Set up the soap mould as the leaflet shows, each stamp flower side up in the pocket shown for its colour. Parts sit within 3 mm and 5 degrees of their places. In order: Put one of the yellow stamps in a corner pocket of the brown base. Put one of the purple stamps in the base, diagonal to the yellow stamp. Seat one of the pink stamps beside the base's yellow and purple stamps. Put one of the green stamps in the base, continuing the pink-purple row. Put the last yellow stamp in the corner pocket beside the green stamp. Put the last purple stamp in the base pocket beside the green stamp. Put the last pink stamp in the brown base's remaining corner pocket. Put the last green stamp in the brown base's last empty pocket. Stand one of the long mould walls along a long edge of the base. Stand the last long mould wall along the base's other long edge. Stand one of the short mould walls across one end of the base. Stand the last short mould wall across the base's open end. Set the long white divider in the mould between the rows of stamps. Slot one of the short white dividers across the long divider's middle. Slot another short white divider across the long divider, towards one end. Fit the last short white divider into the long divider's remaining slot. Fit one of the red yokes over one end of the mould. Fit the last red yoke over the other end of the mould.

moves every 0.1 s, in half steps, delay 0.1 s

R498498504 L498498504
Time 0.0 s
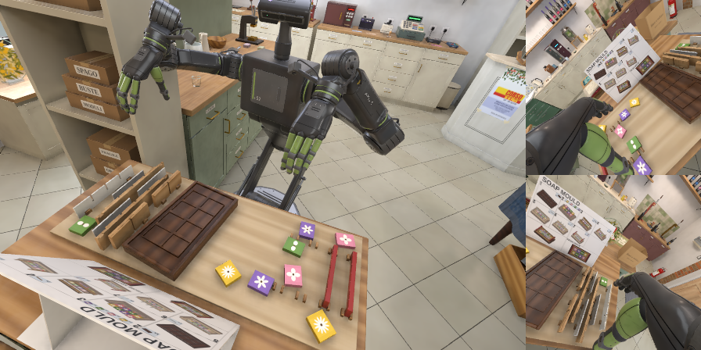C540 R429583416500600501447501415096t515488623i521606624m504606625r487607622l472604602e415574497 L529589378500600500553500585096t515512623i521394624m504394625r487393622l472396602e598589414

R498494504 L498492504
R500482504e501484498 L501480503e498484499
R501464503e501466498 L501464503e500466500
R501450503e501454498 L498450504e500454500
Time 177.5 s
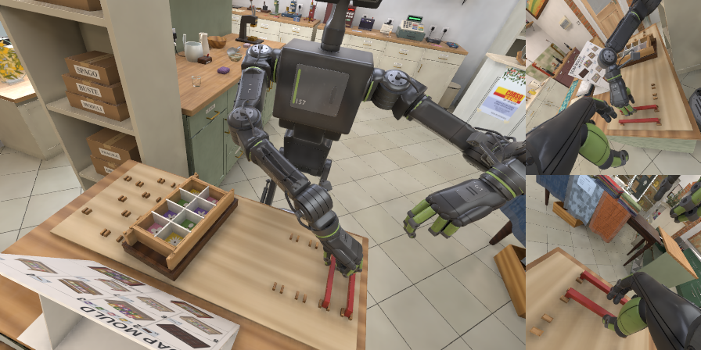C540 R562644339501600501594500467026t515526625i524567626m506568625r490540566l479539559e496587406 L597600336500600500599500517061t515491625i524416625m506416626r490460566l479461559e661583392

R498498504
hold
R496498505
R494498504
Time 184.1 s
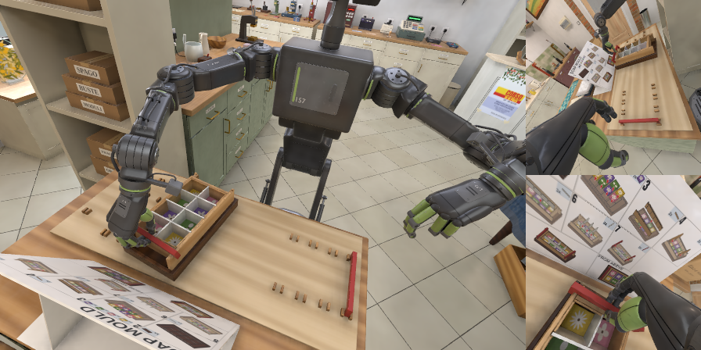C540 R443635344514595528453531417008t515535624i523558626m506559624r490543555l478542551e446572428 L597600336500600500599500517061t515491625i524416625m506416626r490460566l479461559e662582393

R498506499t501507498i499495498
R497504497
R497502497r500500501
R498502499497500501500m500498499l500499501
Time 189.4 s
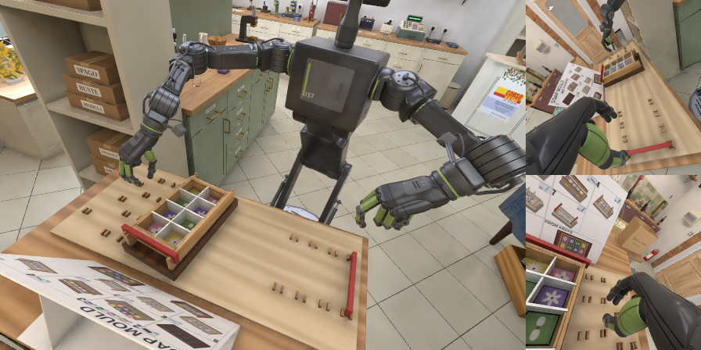C540 R427627388501600500429501430022t515528624i524565626m507565626r490540566l479539559e446569482 L573600339500600500599500490061t515491625i524416625m506416626r490460566l479461559e650582376

hold
hold
hold
hold
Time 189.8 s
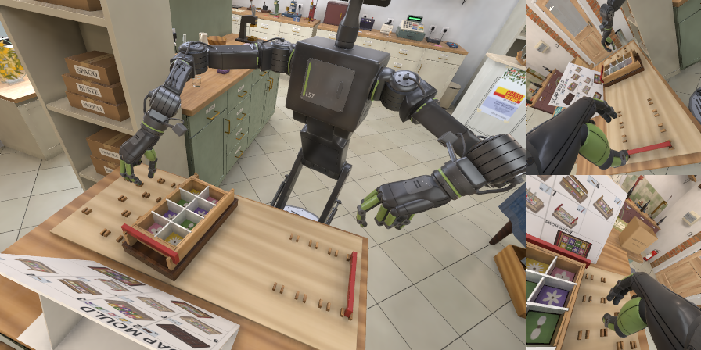C540 R427627388500600500429501430022t515528624i524565626m507565626r490540566l479539559e446569482 L573601339500600500599500490061t515491625i524416625m506416626r490460566l479461559e650582376

R497494505500496500500 L502506501500502500500
R494490508500490500500 L501518498500504500500t500495500i500506500m500506500
R484488515500480500500 L501540494500508500500t500489500i500512500m500512500
R475490521500472500500 L502562492500510500500t500489500i500512500m500512500
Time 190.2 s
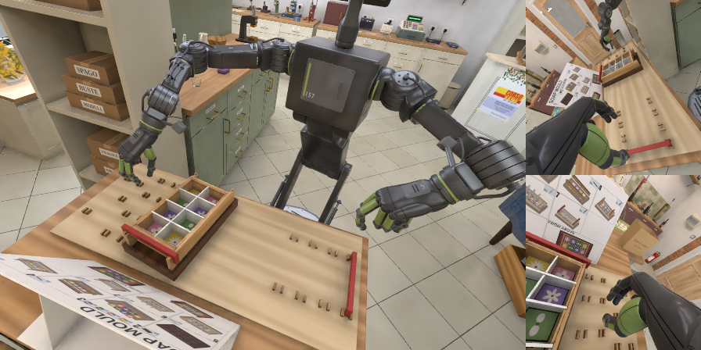C540 R425625389500600501434501425022t515528624i524565626m507565626r490540566l479539559e446568484 L573605338500600500599500486051t515487625i524422625m506421626r490460566l479461559e650583376

R469494525500468500500 L502576492500512500500t500489500i500511500m500511500
R466496526498466499500 L502578492500512500500t500491500i500505500m500506500
R468498527498466499500 L502578492500514500500t500497500i500504500m500504500
R467498529500466500500 L501580494497514501500i500501500m500501500
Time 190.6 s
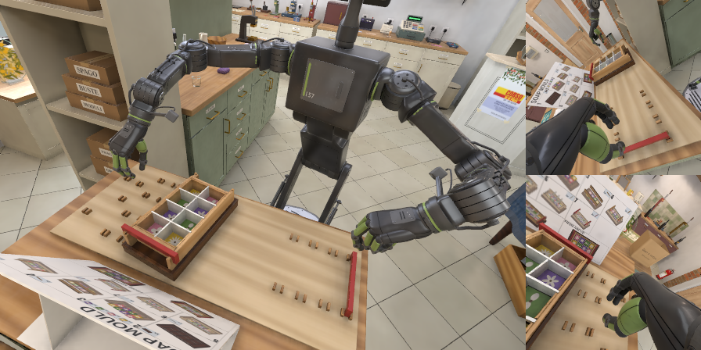C540 R418625394501600500455501411022t515528624i524565626m507565626r490540566l479539559e444569491 L573622336500600501597500477029t515476625i524432625m506432626r490460566l479461559e649589377

R468500527500466500500 L502580496497512501500t500496499i500503499m500503499
R468500527500466500500 L502578496500512500500t500498500i500501500m500500499
R468502527500466500500 L502568496500512500500t500498500
R468502527500466500500 L503552499500508500500i500499500m500499500
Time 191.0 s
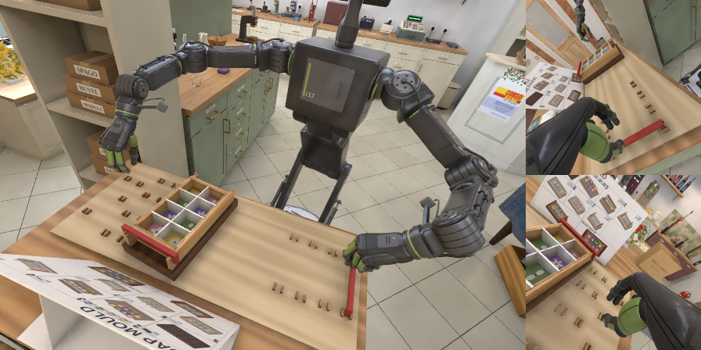C540 R411625399501600501478501402022t515528624i524565626m507565626r490540566l479539559e444572492 L573639334500600501595500468026t515474624i524433625m506433625r490460566l479461559e646596378

R470506526500466500500 L502532501498504499500
R471504524499466502500 L501516503498502499500
R477506522499470502500 L501504503500502500500
R481506518500476500500
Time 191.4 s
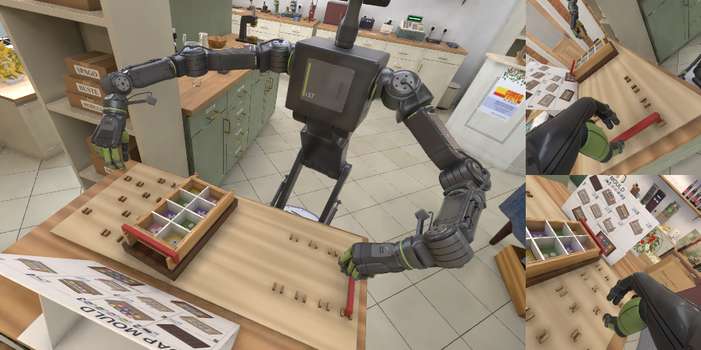C540 R404627404501600500502500400022t515528624i524565626m507565626r490540566l479539559e445574489 L573644334500600500594500466027t515474625i524433625m506433625r490460566l479461559e645597379

R489506510500484500500
R497502505 L501498503
R500500504
hold
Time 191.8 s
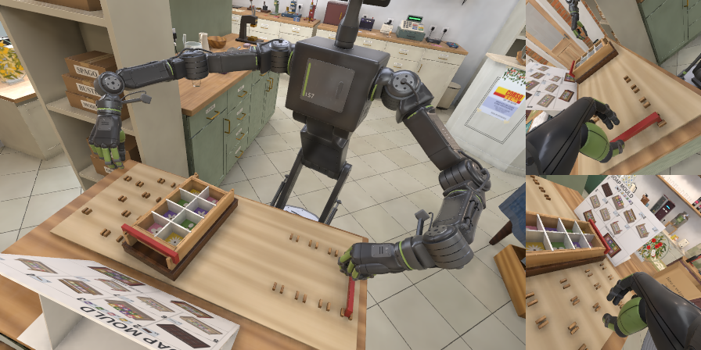C540 R403628405501600500509500400022t515528624i524565626m507565626r490540566l479539559e446575486 L573644334500600500594500466027t515474625i524433625m506433625r490460566l479461559e645597379

hold
hold
R504498502500498500500
hold
L502498501
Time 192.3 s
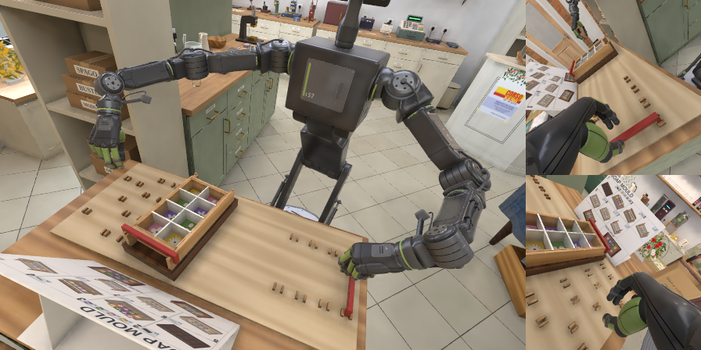C540 R403628405501600500510500400022t515528624i524565626m507565626r490540566l479539559e446575486 L573644334500600500594500466027t515474625i524433625m506433625r490460566l479461559e645597379

hold
hold
hold
L502518501
L502536501
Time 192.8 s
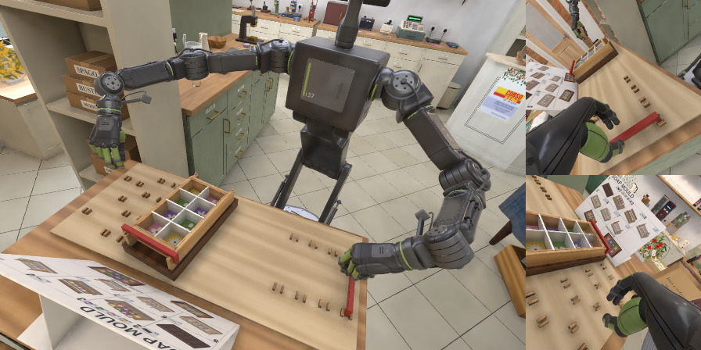C540 R403628405501600500510500400022t515528624i524565626m507565626r490540566l479539559e446575486 L574646334500600500594500466027t515474625i524433625m506433625r490460566l479461559e644598379

L501536503
L501522503
L501510503
L502502501
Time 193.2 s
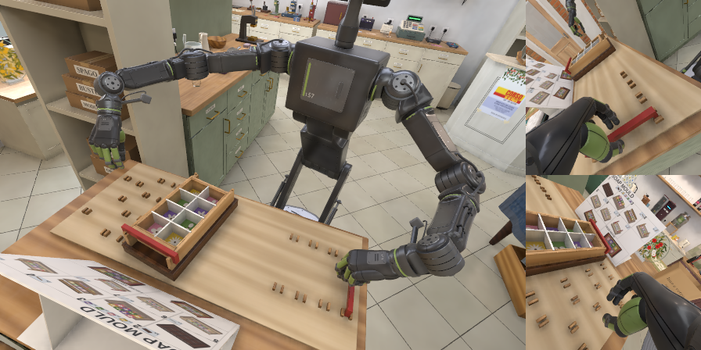C540 R403628405501600500510500400022t515528624i524565626m507565626r490540566l479539559e446575486 L574651334500600501594500466027t515474625i524433625m506433625r490460566l479461559e644600379

R501496503
Lt500494500i500505501m500505501
Li500510501m500510501
Li500505500m500505500
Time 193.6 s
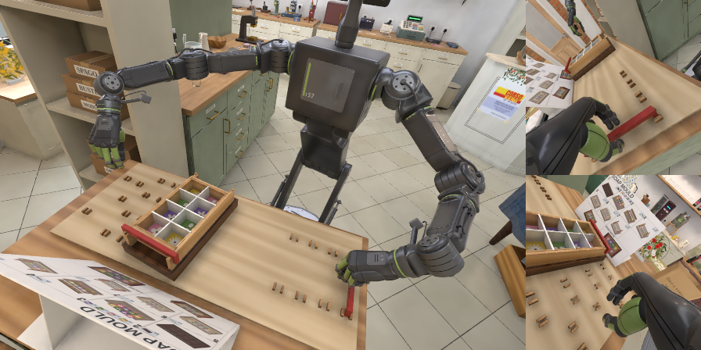C540 R403628405501600500510500400022t515528624i524565626m507565626r490540566l479539559e446575485 L574652334500600500594500466018t515470625i524437626m506437626r490460566l479461559e643600379

Lt500495499i500506499m500505499
Lt500497500m500501500
Lt500496499i500504499m500503499
Lt501493498i499505499m500504499r500500497l501499498
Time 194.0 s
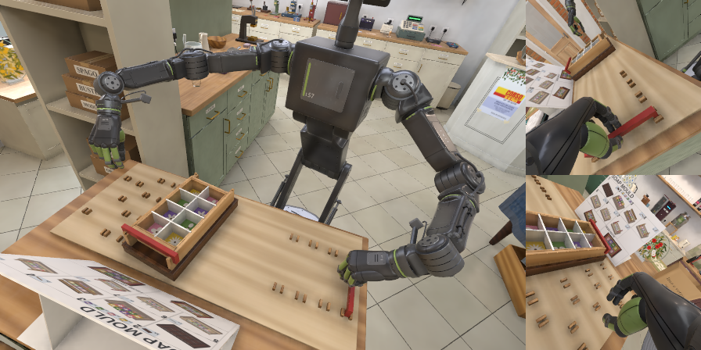C540 R403628405501600500510500400022t515528624i524565626m507565626r490540566l479539559e446575485 L574652334500600500594500466011t515467624i524442625m506441625r490460566l479461559e643600379

Lt501491497m500505498
L501496503i499506498m500505498r500500497l501500497
L498484504500496500500r500500497l500500498e503490497
L495468506500492500500i499506498r500500497l500500498
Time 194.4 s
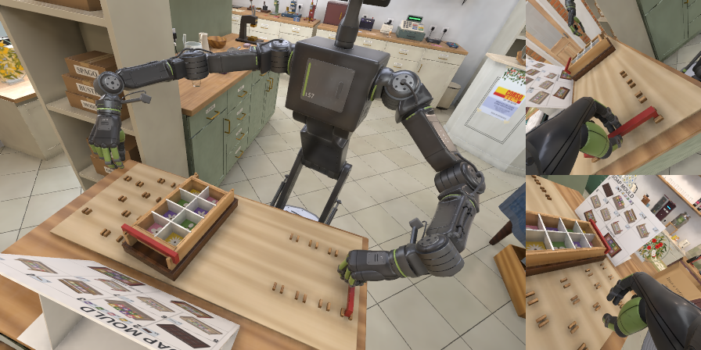C540 R403628405501600500510500400022t515528624i524565626m507565626r490540566l479539559e446575485 L573651334500600500594500467008t515466624i524443625m506443625r490460562l479461556e644599379

L479450517499484502500t501491497r500500497l500500498
L459438532500476500500r500500497l500499498
L441440543500470500500
L428448551500468500500r500499497l500499498
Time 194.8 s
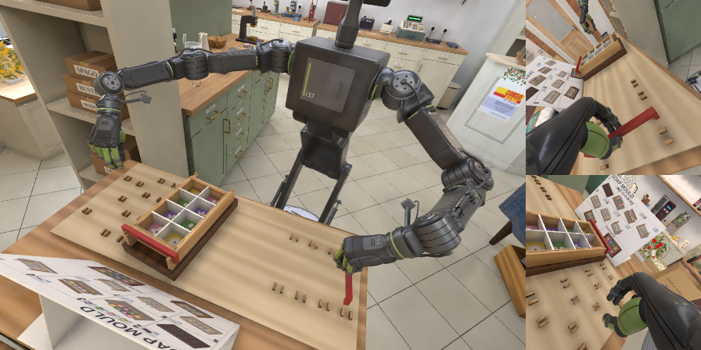C540 R403628405501600500510500400022t515528624i524565626m507565626r490540566l479539559e446575485 L565639340500600500598500482008t515466624i524443625m506443625r490460559l479460554e647596379

L423458557500466500500
L420466558499466502500
L420472558501466503500r499499499l500499498
L419474557502468501500
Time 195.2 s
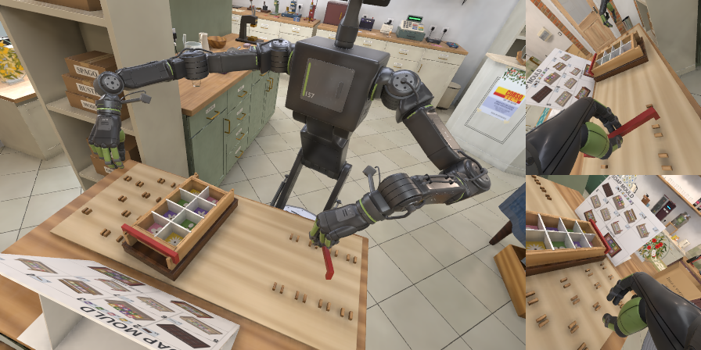C540 R402628405501600500510500400022t515528624i524565626m507565626r490540566l479539559e446575485 L548632352500600500600500507008t515466624i524443625m506443625r490459557l478459552e642598378

L419476557500468500500
L418480559499466502500r500498499
L418482559499466502500
L418484559499466502500
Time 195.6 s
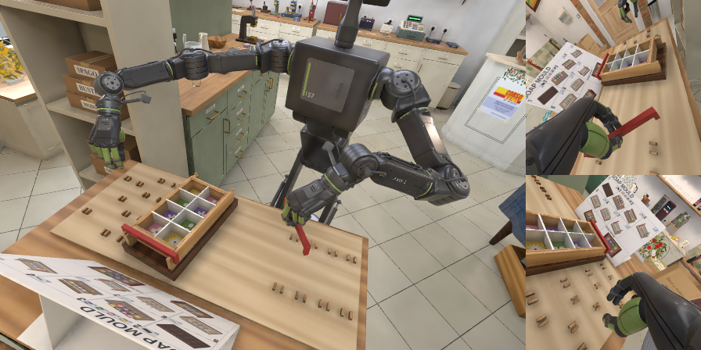C540 R402628405501600500510500400022t515528624i524565626m507565626r490540566l479539559e446575485 L530628364500600499595500531008t515466624i524443625m506443625r490457556l478458551e626602375

L419486562496468505500
L419488562490468507500
L420490560490466508500
L420490560490466508500e392510523
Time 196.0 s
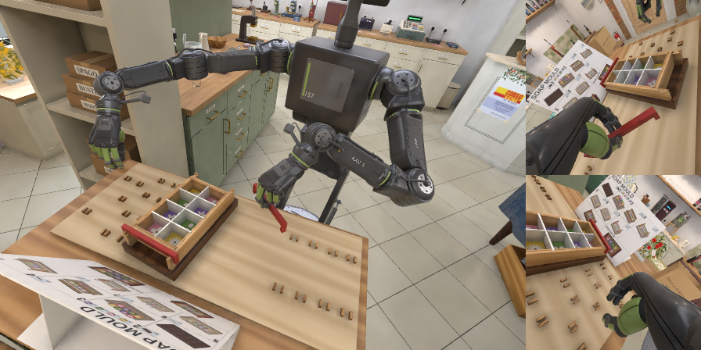C540 R402628405501600500510500400022t515528624i524565626m507565626r490540566l479539559e446575486 L511625376496600494585506553008t515466624i524443625m506443625r490457556l478458551e604607377

L420492560490468508500
L420494560491468509500
L419498562491468509500
L419498562491468511500
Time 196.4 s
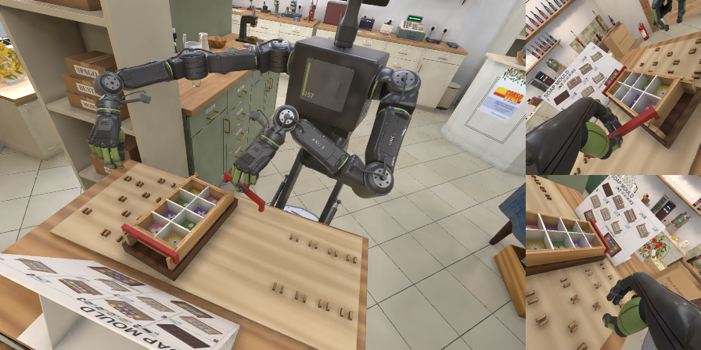C540 R402628405501600500510500400022t515528624i524565626m507565626r490540566l479539559e446575486 L493625389493599486569515571008t515466624i524443625m506443625r490457556l478458551e581608386

L421500562492468512500e401482558
L424504560492470512500e406458547
L435508549492474512500e421450538
L449510538493480510500e438456535
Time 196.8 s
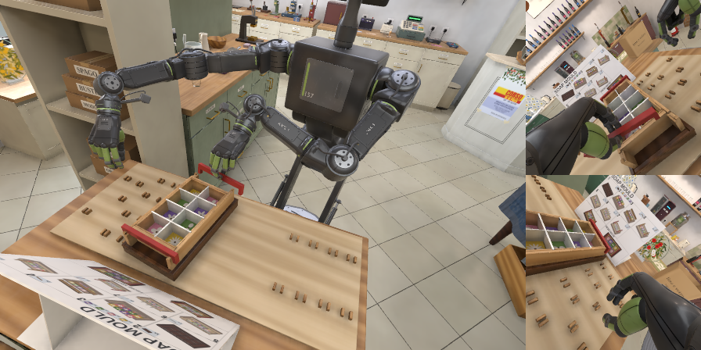C540 R402628405501600500510500400022t515528624i524565626m507565626r490540566l479539559e446575486 L476626401489597478550525583008t515466624i524443625m506443625r490457556l478458551e561601396

L471508524497486507500e460470525
L488506512e481484513
Le491492505
L504498500500500500500
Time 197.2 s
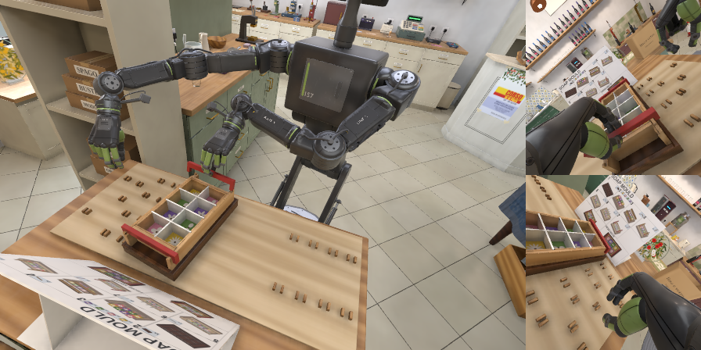C540 R402628405501600500510500400022t515528624i524565626m507565626r490540566l479539559e446575486 L471627404487596475544528585008t515466624i524443625m506443625r490457556l478458551e556597400

L504498500
hold
hold
L504502500501498503500
L506508501
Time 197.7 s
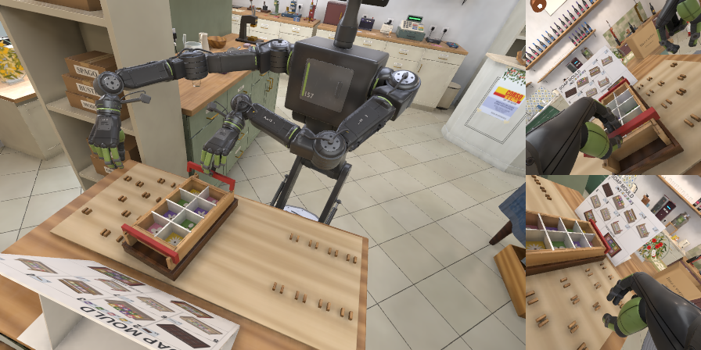C540 R402628405501600500510500400022t515528624i524565626m507565626r490540566l479539559e446575486 L471628404487596475544528585008t515466624i524443625m506443625r490457556l478458551e556597400

L507510499e502498496
L507508499498500504500e500494496
L506506501e501498498
L504508502e499500502
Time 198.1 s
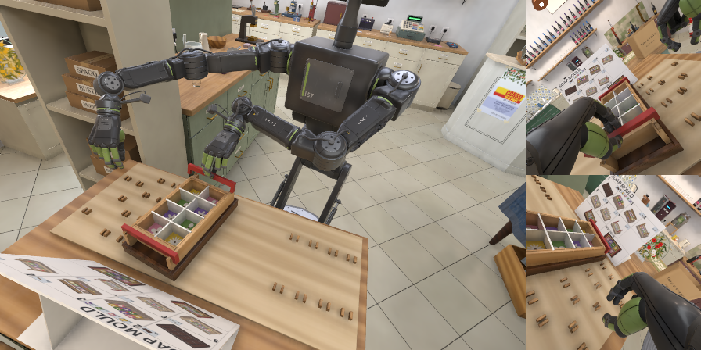C540 R402628405501600500510500400022t515528624i524565626m507565626r490540566l479539559e446575486 L472630404486596475542529586008t515466624i524443625m506443625r490457556l478458551e557597399

L504510502e497498501
L504510500e496496500
L503508499
L503508499
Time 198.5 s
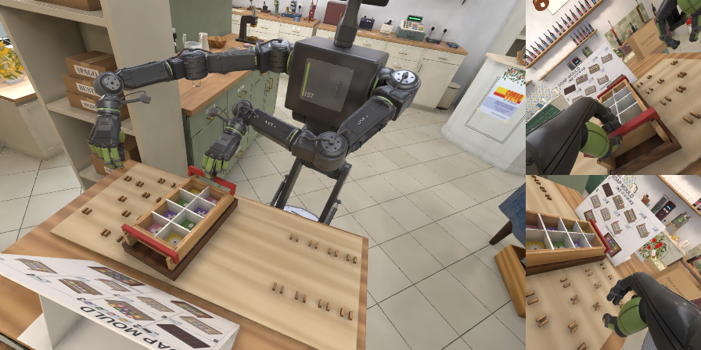C540 R402628405501600500510500400022t515528624i524565626m507565626r490540566l479539559e446575486 L472633404486596475542529586008t515466624i524443625m506443625r490457556l478458551e557597398

L504510502
L504510502
L504506502500498500500
L505504504
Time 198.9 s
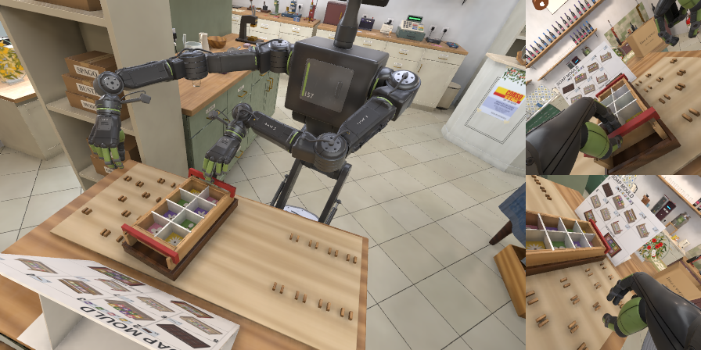C540 R402628405501600500510500400022t515528624i524565626m507565626r490540566l479539559e446575486 L472635404486596475542529586008t515466624i524443625m506443625r490457556l478458551e557598399

L506502507
L506502507
L505502504505500498500
L503502499509500495500
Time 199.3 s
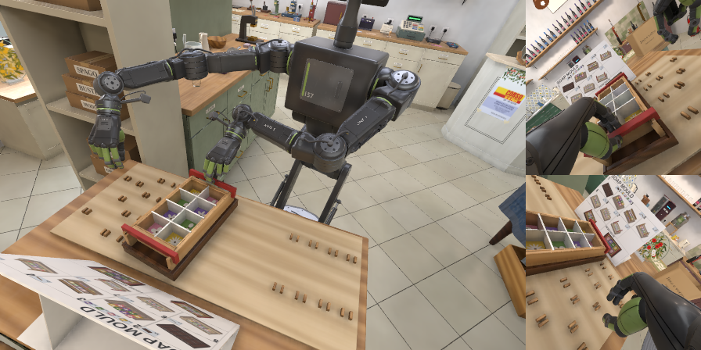C540 R402628405501600500510500400022t515528624i524565626m507565626r490540566l479539559e446575486 L473636405486596475542529586008t515466624i524443625m507443625r490457556l478458551e557599399

L502502496512502492500
L500500496515502491500e495486496
L501498498511500494500
hold
